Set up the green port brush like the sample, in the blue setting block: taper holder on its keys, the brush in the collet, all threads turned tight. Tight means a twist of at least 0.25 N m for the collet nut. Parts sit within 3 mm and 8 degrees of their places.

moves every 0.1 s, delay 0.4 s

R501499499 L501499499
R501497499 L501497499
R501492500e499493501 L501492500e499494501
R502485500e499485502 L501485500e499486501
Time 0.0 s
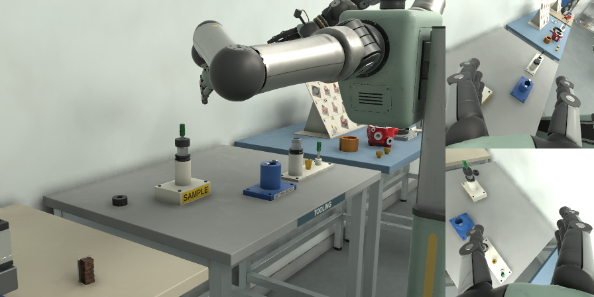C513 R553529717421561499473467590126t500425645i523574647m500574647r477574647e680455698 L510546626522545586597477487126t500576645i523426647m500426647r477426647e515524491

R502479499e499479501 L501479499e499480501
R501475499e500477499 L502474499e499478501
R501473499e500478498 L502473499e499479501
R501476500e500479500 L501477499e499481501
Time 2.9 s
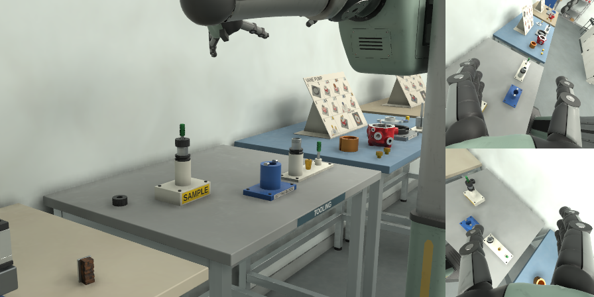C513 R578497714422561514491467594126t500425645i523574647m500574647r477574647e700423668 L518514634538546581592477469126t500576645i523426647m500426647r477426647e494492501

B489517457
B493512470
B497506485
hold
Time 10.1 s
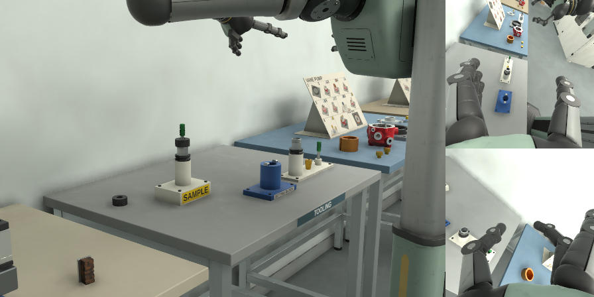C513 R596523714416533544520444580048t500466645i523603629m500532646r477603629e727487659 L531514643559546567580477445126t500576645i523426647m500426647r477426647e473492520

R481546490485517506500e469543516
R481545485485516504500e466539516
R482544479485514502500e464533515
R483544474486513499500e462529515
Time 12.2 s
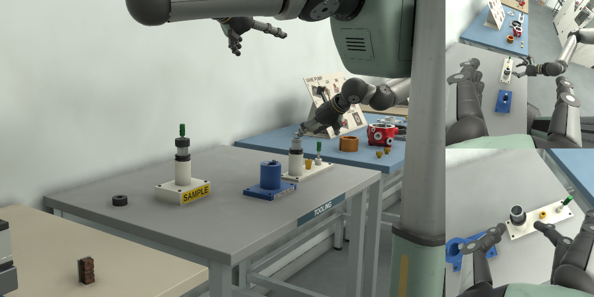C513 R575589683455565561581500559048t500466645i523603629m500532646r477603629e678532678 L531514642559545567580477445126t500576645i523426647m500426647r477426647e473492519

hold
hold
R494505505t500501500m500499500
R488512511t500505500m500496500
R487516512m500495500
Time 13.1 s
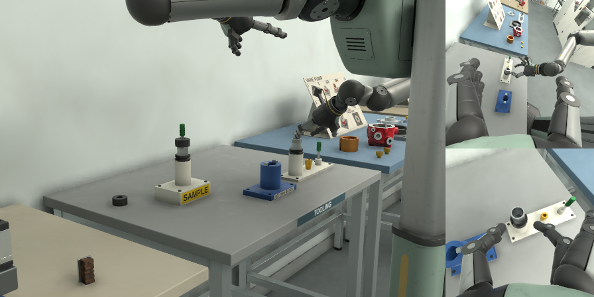C513 R571593686455565561581500559045t500468645i523603629m500530646r477603629e679537674 L531514642559545567580477445126t500576645i523426647m500426647r477426647e473492519

R500502501t500499500m500501500
Rt500499500
Rt500501501i500501499m500500501r500501499
Rt500504501m500497501
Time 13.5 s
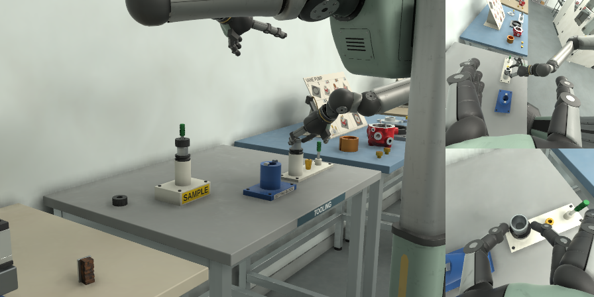C513 R567599692455566561581500559036t500472645i523602629m500526646r477602629e679543669 L530515643559545567580477445126t500576645i523426647m500426647r477426647e473492519

Rt500505500
Rt500506500m500495500
Rt500506500m500495500
Rt500504499m500494498
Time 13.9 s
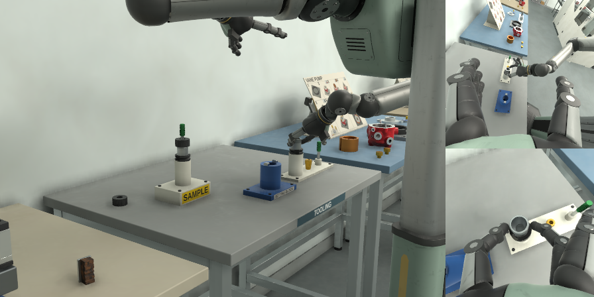C513 R566599692455565561581500559035t500473645i523601631m500525647r477601631e679543669 L531514642559545567580477445126t500576645i523426647m500426647r477426647e473492519

Rt500510496i500499501m500484494r500499501
Rt500517493i500495504m500475489r500495504
Rt500518493i500493506m500474489r500493506
Rt500519493i500493506m500473489r500493506
Rt500518493i500494505r500494505
Ri500494504r500494504
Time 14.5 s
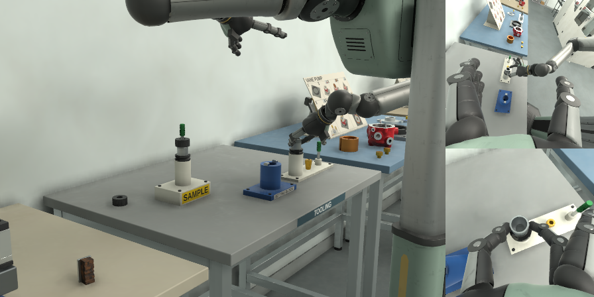C513 R566599692455565561581500559027t500477645i523600631m500521646r477600631e679543669 L531514642559545567580477445126t500576645i523426647m500426647r477426647e473492519

hold
R502497499
R502486499i500496502m500474489r500496502
R501473499i500495503r500495503
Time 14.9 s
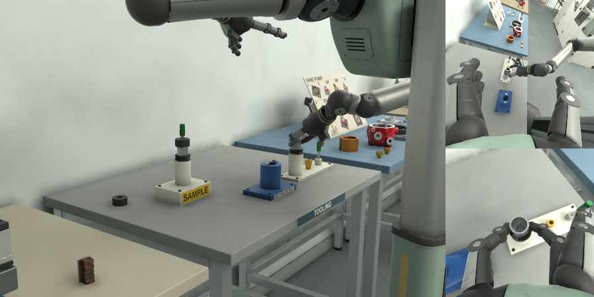C513 R566599692455565561581500559025t500478645i523591639m500521646r477591639e679543669 L531514642559545567580477445126t500576645i523426647m500426647r477426647e474492519

R500459499
R500451496500499500500i500495503r500495503e507511486
R498457492500495500500
R495469488500491500500
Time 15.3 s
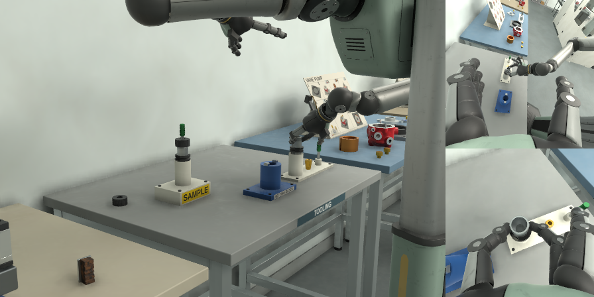C513 R567594692455565561581500559025t500478645i523587641m500521646r477586641e680542669 L530514643559545567580477445126t500576645i523426647m500426647r477426647e474492519

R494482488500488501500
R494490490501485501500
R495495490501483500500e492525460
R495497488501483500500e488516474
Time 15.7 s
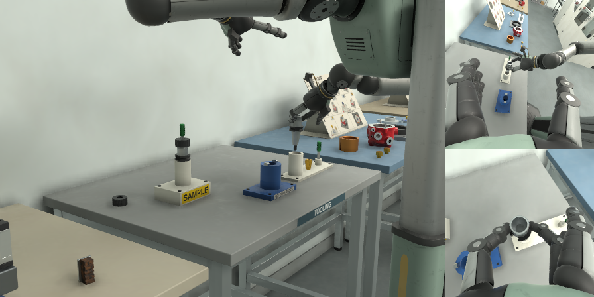C513 R565577689451566557576500565025t500478645i523582644m500521646r477582644e683551659 L531514642559545567580477445126t500576645i523426647m500426647r477426647e474492519

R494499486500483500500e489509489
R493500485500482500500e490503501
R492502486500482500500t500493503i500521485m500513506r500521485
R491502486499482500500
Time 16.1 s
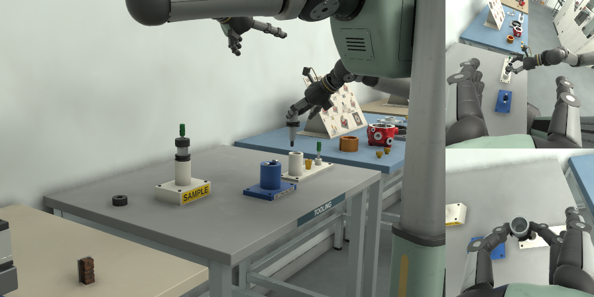C513 R561575684438565544557499582025t500478645i523582644m500521646r477582644e680562642 L531514642559545567580477445126t500576645i523426647m500426647r477426647e473492519

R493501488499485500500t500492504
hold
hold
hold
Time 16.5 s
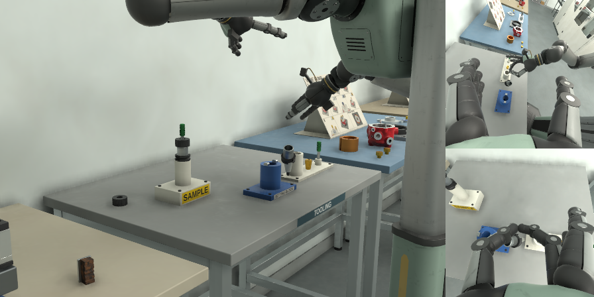C513 R557575677429565525533500594009t500485643i523596635m500511644r477596635e677562644 L531514642559545567580477445126t500576645i523426647m500426647r477426647e473492520

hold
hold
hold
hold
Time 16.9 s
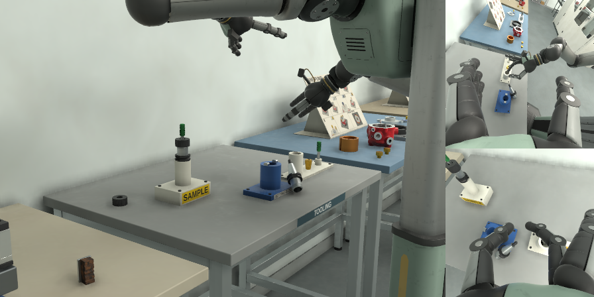C513 R556575675427565521528500596019t500481645i523602629m500517646r477602629e677561645 L531514642559545567580477445126t500576645i523426647m500426647r477426647e473492519

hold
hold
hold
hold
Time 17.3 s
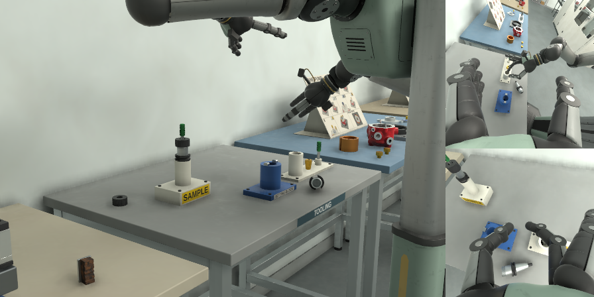C513 R556575675427565521528500596019t500480645i523602629m500517646r477602629e677561646 L530514642559545567580477445126t500576645i523426647m500426647r477426647e473492519

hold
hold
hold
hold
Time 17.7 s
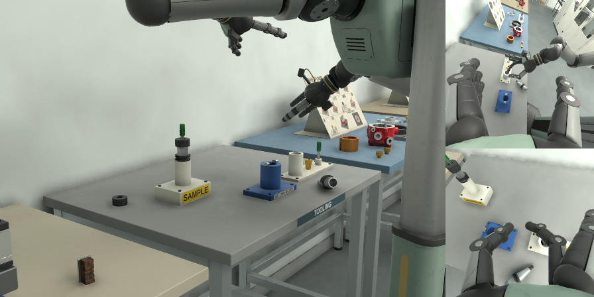C513 R556575675427565521528500596019t500480645i523602629m500517646r477602629e677561646 L531514642559545567580477445126t500576645i523426647m500426647r477426647e473492519

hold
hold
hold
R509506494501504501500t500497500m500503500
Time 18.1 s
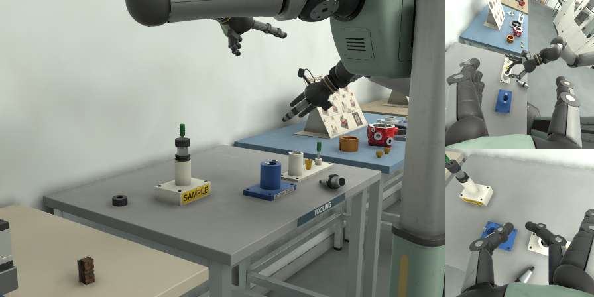C513 R556575675427565521528500596019t500480645i523602629m500517646r477602629e677561646 L531514642559545567580477445126t500576645i523426647m500426647r477426647e473492519

R516513488502508502500t500494500m500507500
R522516483503510503500t500491500m500510500e531508448
R525518482503511503500t500489500m500511500e531505439
R526520482503512503500t500490500m500509500
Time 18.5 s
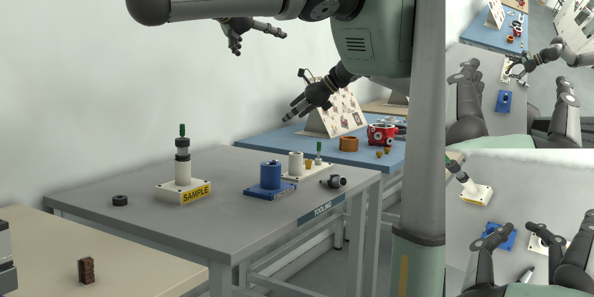C513 R558577675427565523530500595020t500480645i523603629m500518646r477603629e679562643 L530515643559545567580477445126t500576645i523426647m500426647r477426647e473492519

R526521482503513504500
R527523482503514504500
R530525480504515503500
R533528477504517503500
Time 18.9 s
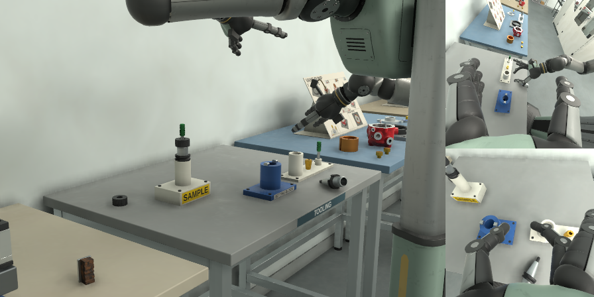C513 R567584667429561536544499590042t500470645i523603629m500529646r477603629e693564619 L531514642559545567580477445126t500576645i523426647m500426647r477426647e474492519

R536530475504518504500
R536529474505518504500
R534529475505518504500
R533529475504517504500
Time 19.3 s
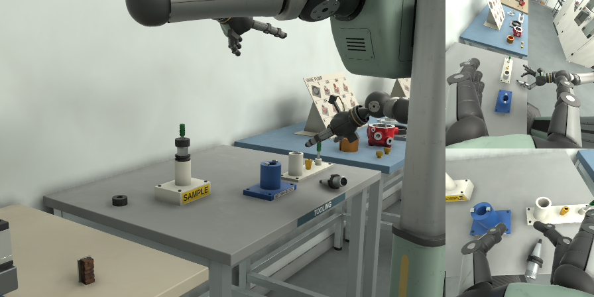C513 R580595659436556553563498578048t500466645i523603629m500532646r477603629e700560594 L530514643559545567580477445126t500576645i523426647m500426647r477426647e473492520

R528524479503514503500
R521518484502511503500
R513511490501507502500
hold
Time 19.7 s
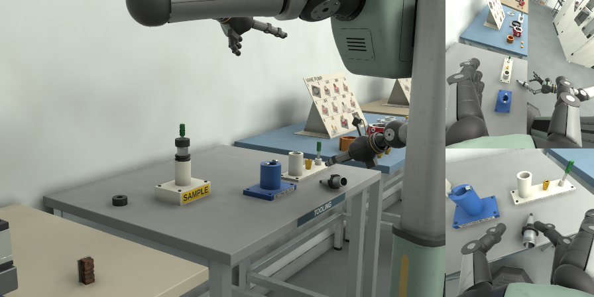C513 R595608649449548571581499559048t500466645i523603629m500532646r477603629e701552574 L531514642559545567580477445126t500576645i523426647m500426647r477426647e473492520

hold
hold
hold
hold
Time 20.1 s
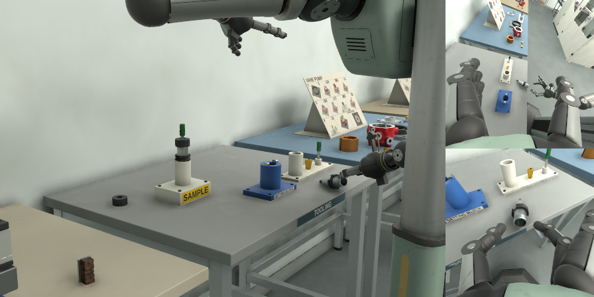C513 R601613644455546577587500550048t500466645i523603629m500532646r477603629e699550568 L530514642559545567580477445126t500576645i523426647m500426647r477426647e473492520

R501500501
R501500502
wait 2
R501500501
R498505505e496506506
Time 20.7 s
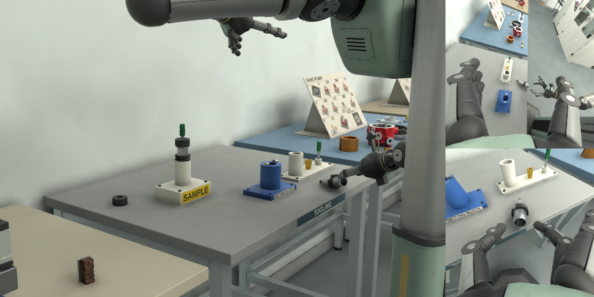C513 R601613645456546577587500550048t500466645i523603629m500532646r477603629e699550568 L530514642559545567580477445126t500576645i523426647m500426647r477426647e473492520

R495511510e492510509
R494512512e491510509
R495510511t500502500m500499500e492509508
R496508509t500501500
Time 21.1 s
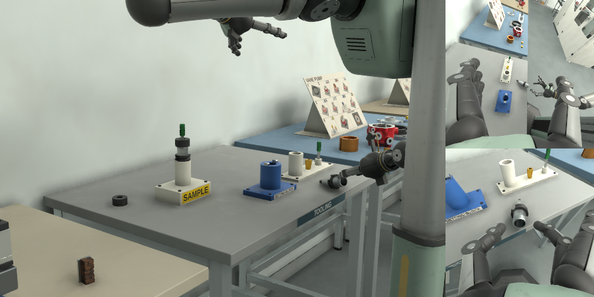C513 R601614646456546577587500550048t500466645i523603629m500532646r477603629e698551569 L531514642559545567580477445126t500576645i523426647m500426647r477426647e473492520

R497507508t500506499i500498501m500492499r500498501
R497505508t500502500i500500499m500499500r500500499
R497505507t500501500i500501500r500501500
R499503504t500507498i500499501m500491498r500499501
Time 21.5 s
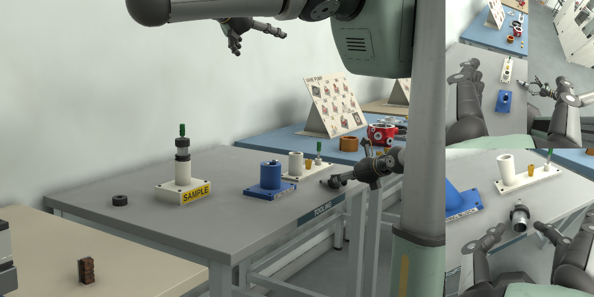C513 R598619651455546577587500550047t500467645i523603629m500532646r477603629e695555573 L530515642559545567580477445126t500576645i523426647m500426647r477426647e473492520

R501500501t500501500i500501500m500499500r500501500
Rt500504499i500499501m500495499r500499501
Rt500500501i500501499m500502501r500501499
Rt500503501m500497501
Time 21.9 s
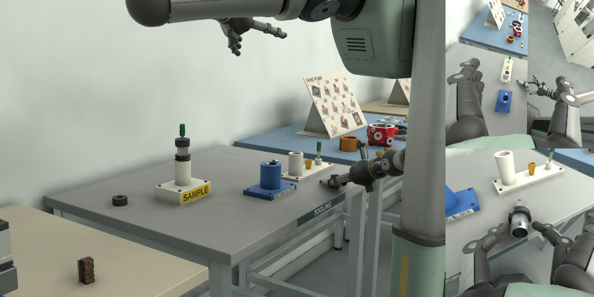C513 R596621654456546577587500550041t500470645i523602629m500528646r477602629e692557574 L530514642559545567580477445126t500576645i523426647m500426647r477426647e473492520

Rt500503501i500501499r500501499
Rt500504500
Rt500505500m500496500
Rt500505500m500499500
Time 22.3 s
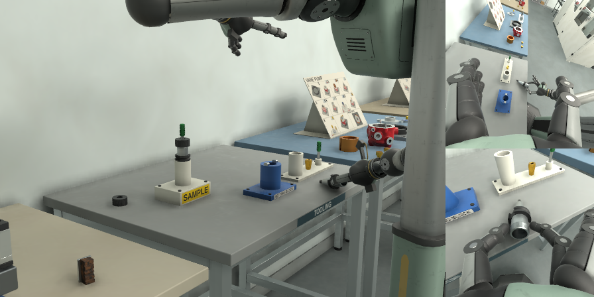C513 R596621654456546577587500550035t500473645i523602629m500525646r477602629e692557574 L530514642559545567580477445126t500576645i523426647m500426647r477426647e473492520

Rt500503499i500499501m500494498r500500501
Rt500510497i500496504m500484495r500496504
Rt500516494i500494505m500474490r500494505
Rt500517493i500494505m500473489r500492506
Rt500519493i500494505m500473489r500493505
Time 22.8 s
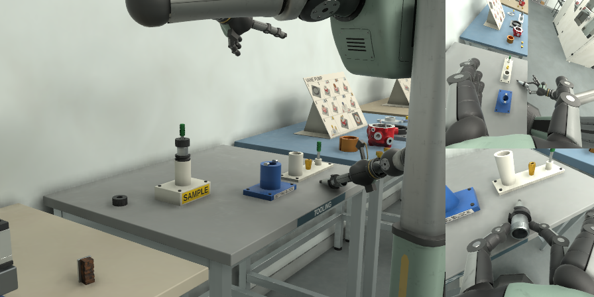C513 R596621654455546577587500550029t500476645i523602629m500523647r477603629e692557574 L530514642559545567580477445126t500576645i523426647m500426647r477426647e473492520

Ri500494505r500493505
Ri500493505r500493504
Rr500493504
Rr500493504
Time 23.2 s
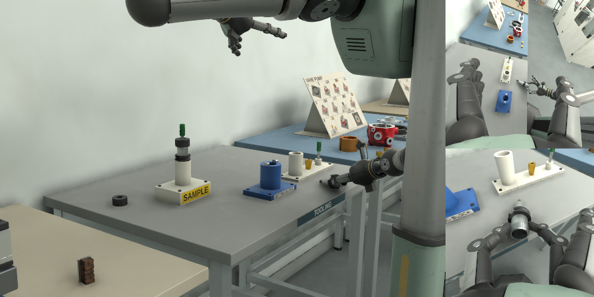C513 R596621654456546577587500550026t500477645i523597634m500521646r477596635e692557574 L530514642559545567580477445126t500576645i523426647m500426647r477426647e473492520

Ri500496503r500493504
Ri500495503r500494503
Ri500496502r500494503
R502500499i500499500r500495503
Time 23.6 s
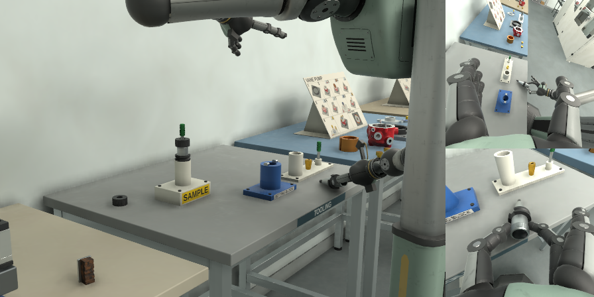C513 R596621654456546577587500550026t500478645i523589640m500521646r477587640e692557574 L530514642559545567580477445126t500576645i523426647m500426647r477426647e473492520

Ri500499501
Ri500496502
R501499499i500497502
Ri500501499
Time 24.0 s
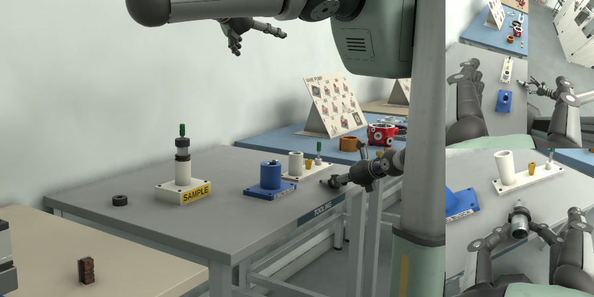C513 R596621654456546577587500550026t500478645i523585642m500521646r477580644e692557574 L530514642559545567580477445126t500576645i523426647m500426647r477426647e473492520

R501496500501500501500i500500499
R500491502502500502500
R499487504503500502500i500498501
R498485505503500502500i500495502
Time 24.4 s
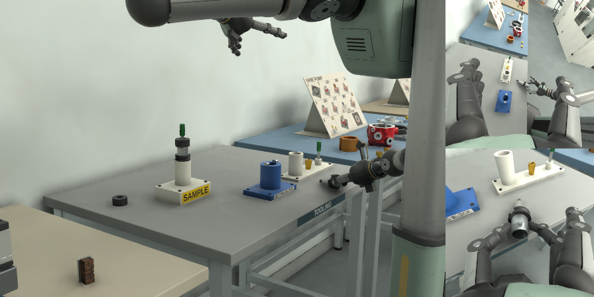C513 R596621654456546577587500550025t500478645i523583643m500521646r477578645e692557574 L530514642559545567580477445126t500576645i523426647m500426647r477426647e473492520

R498486506503500502500t500493503i500520486m500513506r500525484
R497484509504500502500t500491504
R497486508504500501500i500517489r500519487
R499493503502500501500i500507494r500508494
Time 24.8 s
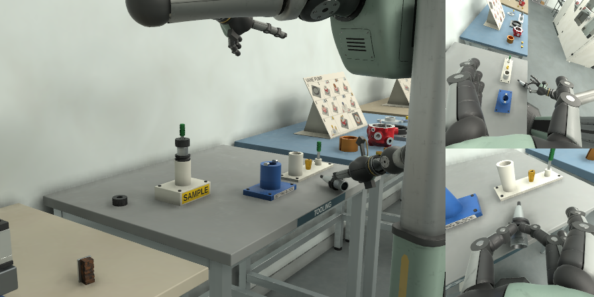C513 R595616655454542579587500550000t500489641i523581644m500502639r477578645e693557574 L530514642559545567580477445126t500576645i523426647m500426647r477426647e473492520

R501498500i500503498
hold
Rt500498501m500501500
Rt500489504i500495504m500511503r500496503
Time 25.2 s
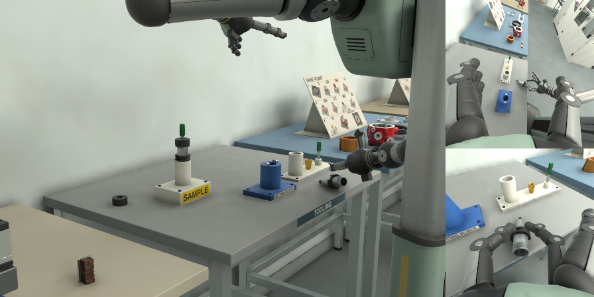C513 R594611658454537580587500550018t500481645i523601631m500517647r477601630e692557575 L530514642559545567580477445126t500576645i523426647m500426647r477426647e473492520

Rt500470506i500485511m500530505r500488509
Rt500452502i500481514m500537504r500480513
Rt500456498i500477513m500537499r500484509
Rt500468494i500484508m500532494r500491504
Rt500483495i500489505m500521495r500499500
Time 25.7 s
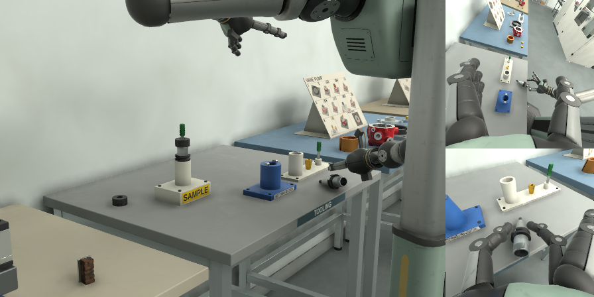C513 R594611658454537580587500550040t500471648i523597633m500529650r477595636e693557575 L530514642559545567580477445126t500576645i523426647m500426647r477426647e473492520

Rt500490496i500496501
Rt500495498r500502498
R501501498t500500499i500497500m500498500r500498498 L499499498499499499500
R503507496503500501500t500504499i500494500m500494500r500495498 L490501492498497497500
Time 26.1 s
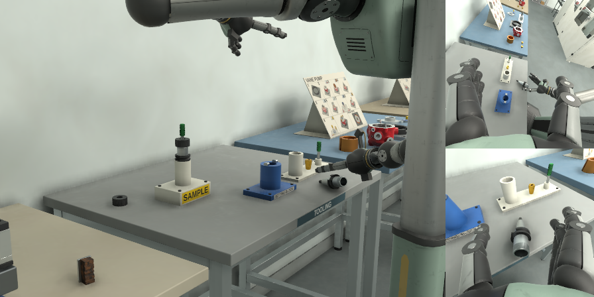C513 R594611658454537580587500550123t500429647i523576646m500570648r477575648e693557575 L530514642559545567580477445126t500576645i523426647m500426647r477426647e473492520

R505514493505500503500t500508500i500491500m500491500r500492498 L480502485496495495500
R505516491505500503500t500510500i500490500m500490500r500492498 L470503478493492492500
R505515492505500503500t500510500i500490500m500490500r500492499 L464504474491491490500
R505515493505500503500t500508499i500490499m500490499r500491499 L461505473491491489500
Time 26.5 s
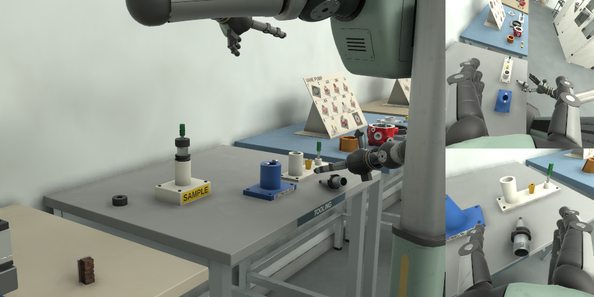C513 R594613658453536581587500550126t500427645i523571647m500571647r477570649e692557575 L528515641558545567581475447126t500576645i523426647m500426647r477426647e474490517

R505513494504500502500t500506499i500489499m500490499r500490499 L460505474491490489500
R503507497t500506500i500489500m500490500r500489500 L461505475491490490500
Rt500507500i500489500m500490500r500489500 L465505476492491491500
Rt500508500i500489500m500489500r500489500 L472504481494493492500
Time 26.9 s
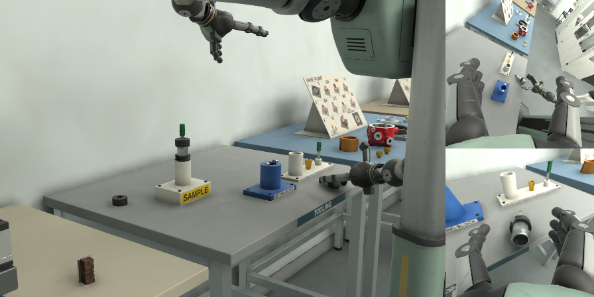C513 R596620654452527583587500550102t500438645i523558647m500558647r477559647e690558574 L513517630556545569582457462126t500576645i523426647m500426647r477426647e482477502

Rt500509500i500488500m500488500r500489500 L481502487496495494500
Rt500509500i500488500m500488500r500488500 L491501493
Rt500509500i500495500m500495500r500494500 L499499499499500500500
Rt500510500i500495500m500495500r500495500 L502499501
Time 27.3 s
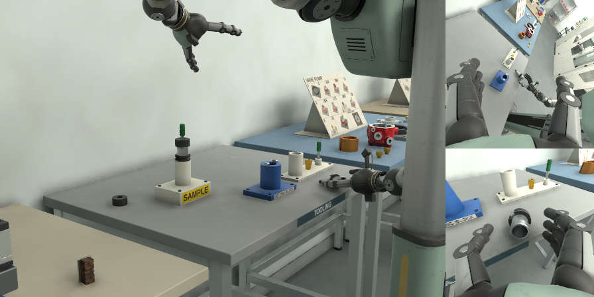C513 R596622653452525584587500550083t500445645i523545646m500546647r477546646e690559574 L497519620553545572578442478126t500576645i523426647m500426647r477426647e488468495

Rt500510500i500495500m500495500r500495500
Rt500510500
Rt500510500m500496500r500496500
Rt500504499i500497500m500497500
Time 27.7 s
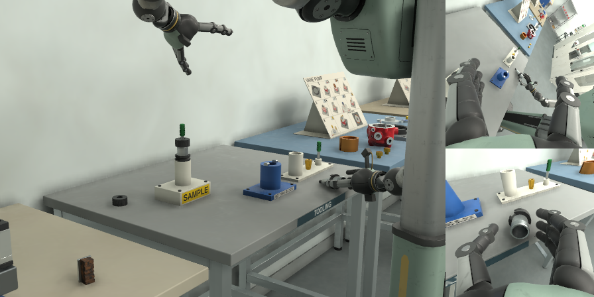C513 R596622653452525584587500550064t500455645i523536646m500537647r477537646e690558574 L494519618553545572577439481126t500576645i523426647m500426647r477426647e489467495

Rt500501500i500500501m500499500r500499500
R501500500t500502500i500499500r500499500
Rt500506499i500498499m500497499r500497499
Rt500501500i500500499m500499500r500499500
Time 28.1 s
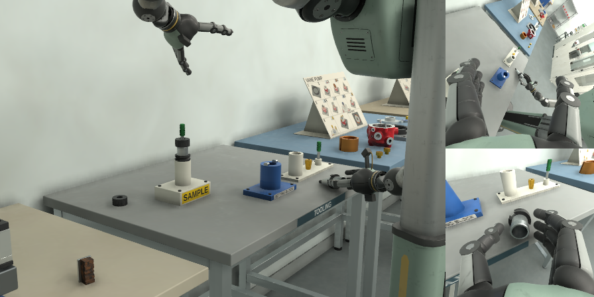C513 R596622653452525584587500550050t500464645i523532646m500532647r477532647e690558574 L494519618553545572577439481126t500576645i523426647m500426647r477426647e489467495

Rt500501500i500501500m500501500
Rm500501500
Rm500501500
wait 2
L503499500
R501500501 L503498500
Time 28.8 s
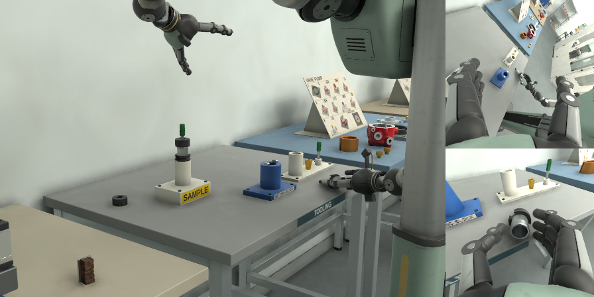C513 R596622653452525584587500550046t500467645i523531646m500531646r477531647e690559574 L494519618553545572577440481126t500576645i523426647m500426647r477426647e489467495

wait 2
Rt500501500m500499500
Rm500500501
R502500500t500507499i500497500m500497500r500497500
Rt500502500i500498500m500498500r500498500
Rt500505499i500497500m500497499r500497500
Rt500500501i500499500m500499500r500499500
Rt500503500i500499500m500498500r500499500
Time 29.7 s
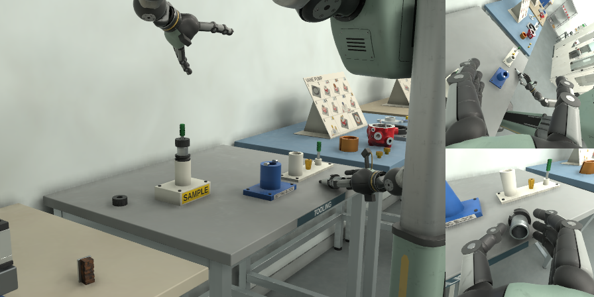C513 R596622654452525584587500550046t500467645i523531646m500531647r477531647e689559574 L495519618553545572577440481126t500576645i523426647m500426647r477426647e489467494

Rt500510498i500495499m500494499r500495499
Rt500502500i500498500m500498500r500498500
Rt500503500i500495500m500496500r500495500
R501500500t500497501i500494501m500496501r500494501
Rr500496500
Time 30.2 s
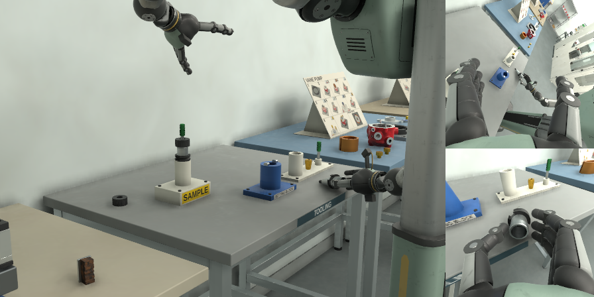C513 R596622654452525584587500550036t500473645i523528646m500527646r477528646e690559574 L495519618553545572577440481126t500576645i523426647m500426647r477426647e489467494

Ri500495500m500495500r500495500
Rt500501500m500499500
Rt500512497i500495498m500494498r500494499
Rt500521492i500491496m500489496r500491496
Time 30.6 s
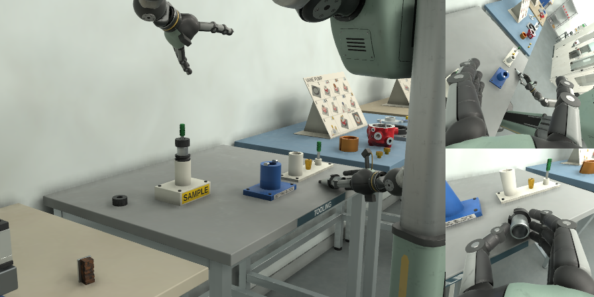C513 R596622654452525584587500550031t500474645i523522647m500523647r477522647e689559574 L495519618553545572577440481126t500576645i523426647m500426647r477426647e489467494

Rt500526489i500488496m500485495r500488496
Rt500522491i500491497m500483494r500491497
Ri500493498m500477492r500493498
Ri500495498m500471490
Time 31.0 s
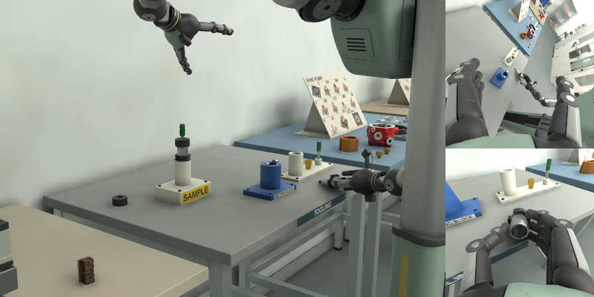C513 R596622654452525584587500550027t500478644i523516645m500523647r477516645e689559574 L495519618553545572577440481126t500576645i523426647m500426647r477426647e489467494

Rt500515494i500497499r500498500
Rt500514495i500499501m500472491r500500501
R501497500498500498500t500513495i500501501m500475492r500502501
R500493501495500496500t500512496m500479494
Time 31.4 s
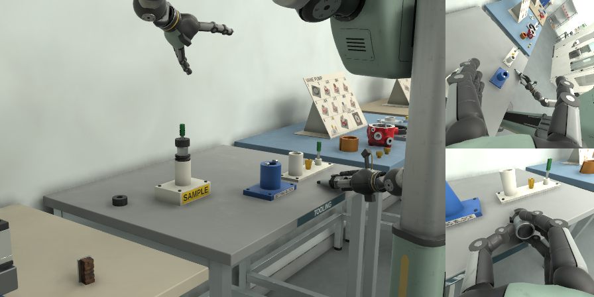C513 R596622654452525584587500550025t500484642i523506642m500527648r477506642e689559574 L495519618553545572577440481126t500576645i523426647m500426647r477426647e489467494

R498488504492500493500t500511497i500502501m500481495r500502501
R497485506489500491500t500509497i500502501r500502501
R496484506487500490500t500508498i500502501m500480494r500502501
R496484506487500489500t500506498i500503501m500482495r500503501
R495484507487500489500t500505499i500503501m500483495r500504501e485506499
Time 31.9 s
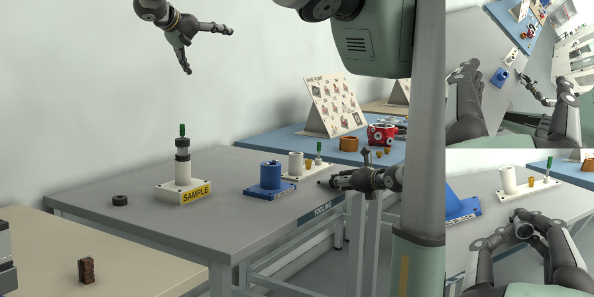C513 R596620654453532582587499550026t500483643i523507643m500527648r477507643e691558574 L495519618553545572577440481126t500576645i523426647m500426647r477426647e489467494

R495486508487500490500t500504498i500503501m500484495e478509500
R495488507489500491500t500504499m500483495e474509499
R497491505492501493500m500480494r500500501
R498494503495500497500t500508498i500499500r500499500
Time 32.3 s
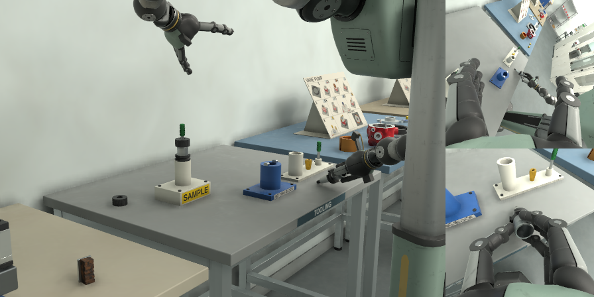C513 R594614657460554574586494551026t500482644i523509644m500526648r477509644e688558573 L495519618553545572577440481126t500576645i523426647m500426647r477426647e489467494

R500497501498500499500t500510497r500498500
Rm500484495
Rt500510497m500486496
Rm500484495r500501500
